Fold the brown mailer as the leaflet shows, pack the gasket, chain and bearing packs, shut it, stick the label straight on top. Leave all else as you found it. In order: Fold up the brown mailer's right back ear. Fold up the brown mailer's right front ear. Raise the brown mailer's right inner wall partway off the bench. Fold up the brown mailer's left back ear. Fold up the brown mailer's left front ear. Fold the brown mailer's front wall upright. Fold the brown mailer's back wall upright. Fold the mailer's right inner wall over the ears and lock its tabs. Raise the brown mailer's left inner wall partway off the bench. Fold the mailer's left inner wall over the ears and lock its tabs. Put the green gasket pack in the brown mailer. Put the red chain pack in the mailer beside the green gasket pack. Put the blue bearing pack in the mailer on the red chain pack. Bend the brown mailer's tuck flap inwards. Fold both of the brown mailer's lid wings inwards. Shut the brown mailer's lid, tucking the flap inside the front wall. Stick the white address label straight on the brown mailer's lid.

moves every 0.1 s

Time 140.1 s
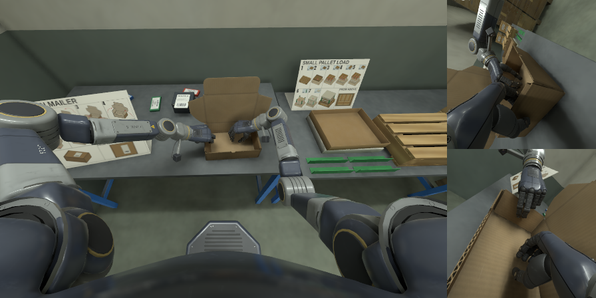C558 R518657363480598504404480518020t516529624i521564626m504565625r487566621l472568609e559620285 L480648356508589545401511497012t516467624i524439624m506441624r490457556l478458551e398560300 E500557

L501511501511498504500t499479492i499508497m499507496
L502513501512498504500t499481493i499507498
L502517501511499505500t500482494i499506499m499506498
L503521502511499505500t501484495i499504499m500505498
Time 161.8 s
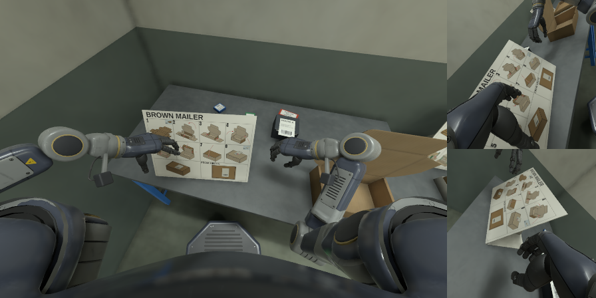C558 R555625315493599508417490554034t515522624i521572626m504572626r487572621l472574609e567631252 L449612309508599506419510443096t515512623i521396625m504394625r487393621l472395602e375545235 E500557

R505492551506493496500i500503500m500503500r500503500l500503500
R501494550507493496500t500494500i500505500m500505500r500505500l500505500
R498496549507493496500t500497500i500503500m500502500r500503500l500503500
R494499549507493496500t500494500i500506500m500505500r500505500l500505500
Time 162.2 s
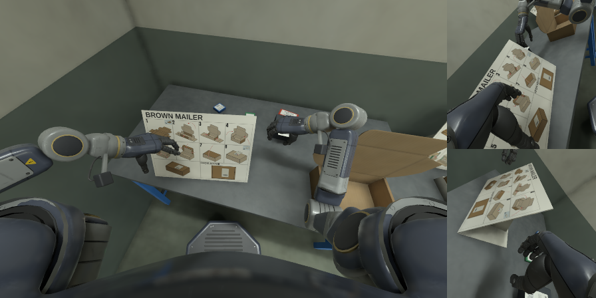C558 R556622337498599516411491544045t515517624i521577626m504577626r487578621l472580609e577624267 L449612308508600506419510443096t515512623i521396625m504394625r487393621l472395602e374545234 E500557

R491502550507493496500t500497500i500503500m500503500r500503500l500503500
R488506550507493496500t500494500i500506500m500506500r500506500l501504500
R485508549507493496500t501497500i500503500m500503500r500503500l500503500
R484509548507493496500t501494500i500506500m500506500r500506500l500504500
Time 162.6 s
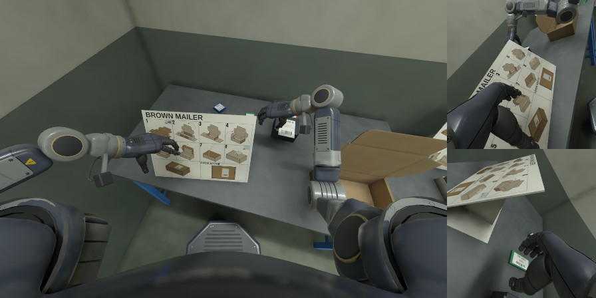C558 R551624363502597525406494532057t515511624i521583626m504583626r487584621l473585609e580616281 L449612308508600506419510443096t515512623i521396625m504394625r487393621l472395602e374545234 E500557

R483509548507493496500t500497500i500503500m500503500r500503500l500504500
R483510549507493496500t500494500i500506500m500506500r500506500l500505499
R483510548507493496500i500504500r500504500l500504499
R485513545507493496500t500494500i500505500m500506500r500506500l500504498
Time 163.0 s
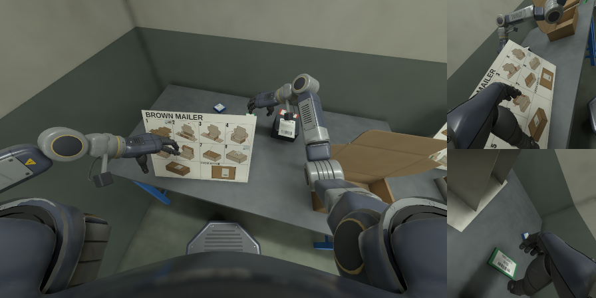C558 R544628385505594534402497522069t515505625i522589626m504589626r487590621l473590609e576607294 L449612308508600506419510443096t515512623i521396625m504394625r487393621l472395602e375545234 E500557

R487519539507494496500
R491533524505496498500
R496542510
R500530502501500500500
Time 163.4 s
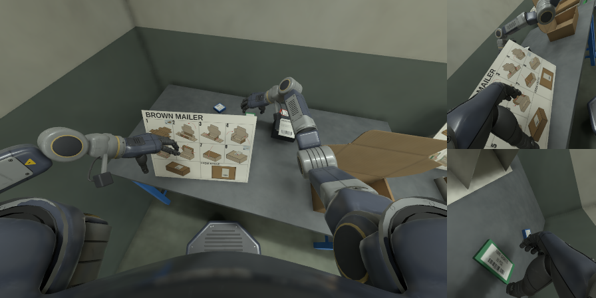C558 R540642397506592540401500516076t515501625i522592626m504593626r487593621l473591609e571602300 L449612308508600506419510443096t515512623i521396625m504394625r487393621l472395602e375545234 E500557

R500511499
hold
hold
hold
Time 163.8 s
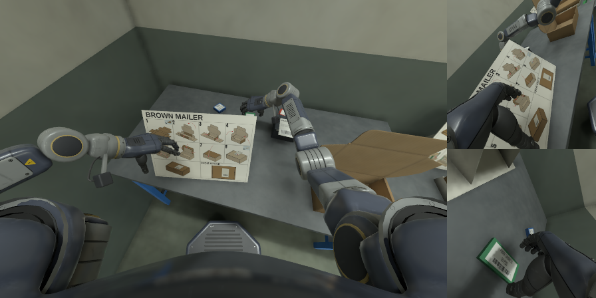C558 R540645397506591540401500516076t515501625i522592626m504593626r487593621l473591609e570603300 L449612308508600506419510443096t515512623i521396625m504394625r487393621l472395602e375545234 E500557

hold
R501499499
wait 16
R500511500i499501500r500499500
R499522500t500505501i499499500m500499500l499503499
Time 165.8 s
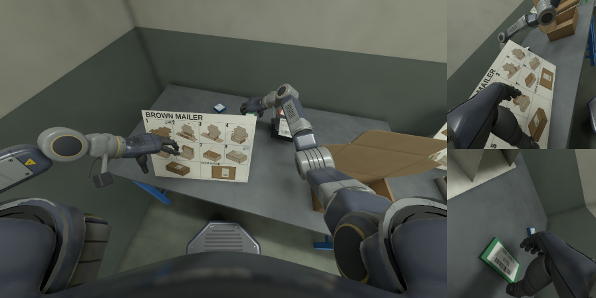C558 R540648397506591540401500516076t515501625i521593626m504593626r487593621l473591609e570603300 L449612308508600506419510443096t515512623i521396625m504394625r487393621l472395602e375545234 E500557

R499525500t500501500
R500523500t500505500r500497500l499501500
R500518500t500500499i500499500m500498500
R500512499t500506500i500497500m500497500
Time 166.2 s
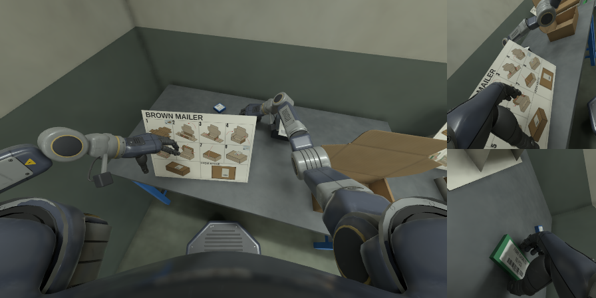C558 R539657398506591540401500516071t515505625i521591626m504591626r487590621l472592608e567603300 L449612308508600506419510443096t515512623i521396625m504394625r487393621l472395602e375545234 E500557

R500505499t501517499i500490500m500493499
Rt500501500i500501500m500499500
Rt500493500i501502500
Rt499491500i501501499m500501500r500498500l500498501
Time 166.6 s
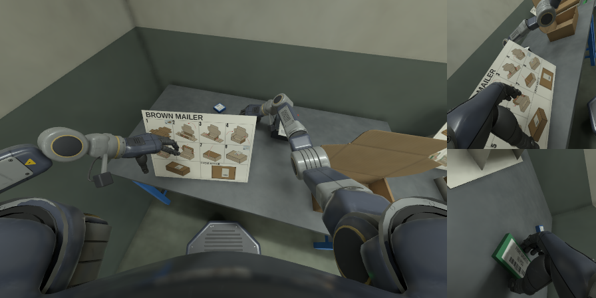C558 R539658398506591540401500516066t515507625i521589626m504589626r487590621l472592608e567603301 L449612308508600506419510443096t515512623i521396625m504394625r487393621l472395602e375545234 E500557

Rt500497500m500499500
Rt500503500i500498500m500496500r500496500l500496501
Ri500498501m500499500
Rt500513499i500492500m500497499
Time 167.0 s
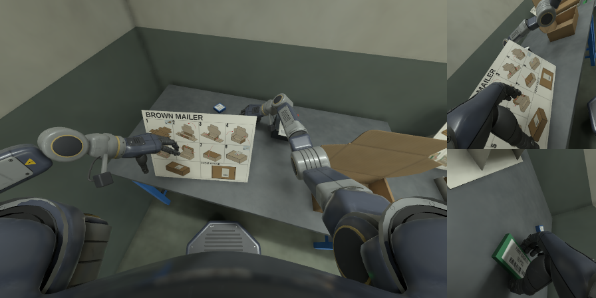C558 R539658398506591540401500516063t515509625i521588626m504586625r487586621l472587610e567603301 L449612308508600506419510443096t515512623i521396625m504394625r487393621l472395602e375545234 E500557

Rt501522497i500486499m500494499r500499500
Rt501524496i500485499m500492499
Rt500493500i501500500m500500501
Rt500490500
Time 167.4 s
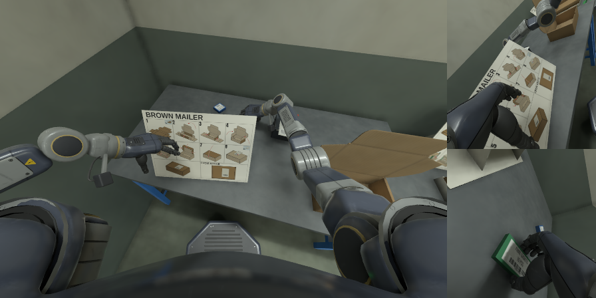C558 R539658398506591540401500516056t515513624i521584625m504584625r487586621l472587609e567603301 L449612308508600506419510443096t515512623i521396625m504394625r487393621l472395602e375545234 E500557

Rt500490500
Rt500495500i500501500
Rt500501500
Rt500505500i500498500m500497499r500497500l500497500
Rt500508500i500496500m500498499
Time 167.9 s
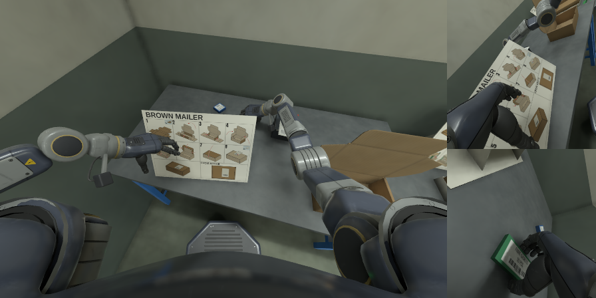C558 R539658398506591540401500516062t515507624i521585625m504585626r487585621l472587610e567603301 L449612308508600506419510443096t515512623i521396625m504394625r487393621l472395602e375545234 E500557

Rt501516499i500491500m500495499
Rt501521497i500487499m500494499r500494500l500495500
Rt500502500i500498500m500499500r500496500l500497500
Rt500511499i500492500m500496500r500496500l500496500
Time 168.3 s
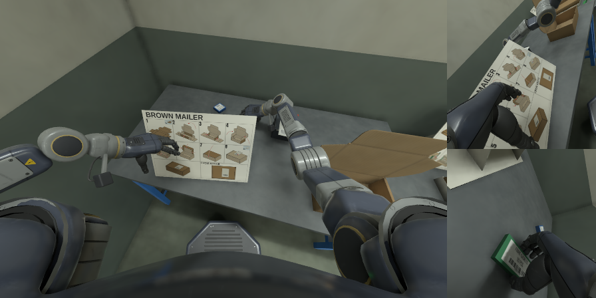C558 R539658398506591540401500516053t515514624i521583625m504583625r487579621l472581610e567603301 L449612308508600506419510443096t515512623i521396625m504394625r487393621l472395602e375545234 E500557

Rt501520497i500487499m500494499
Rt502530494i500483498m500491499
Rt502530493i500482497
Rt502530492i500480497m500489498r500498500l500498500
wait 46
